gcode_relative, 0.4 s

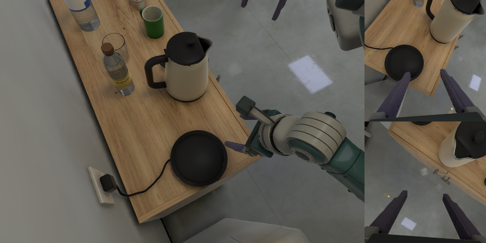R 350 -8 278, -1 10 -100, 96 -28 -4, 80. L 324 323 218, 35 -27 -90, -22 -95 21, 67. Camera 388 533 726, 12 -35 -93, -95 -31 -1

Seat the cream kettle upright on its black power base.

T2 G91 G1 X64.9 Y-42.0 Z16.2 A-10.8 B-10.4 C3.3 S67.0
